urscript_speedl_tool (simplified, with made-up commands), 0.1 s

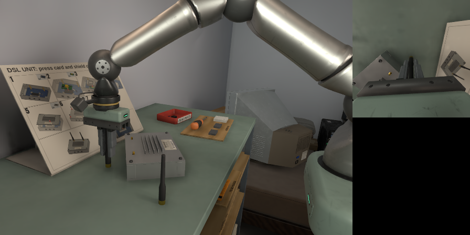R -171 269 583, 0 100 0, -94 0 35, 14. Base. Camera 322, 1 28 96, 100 -4 0

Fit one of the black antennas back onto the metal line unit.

speedl(in_tool([-0.071, -0.006, -0.131, 0.00, 0.00, -1.07]), a=5)
rq_move(255)
set_base([0.000, 0.000, 0.00])
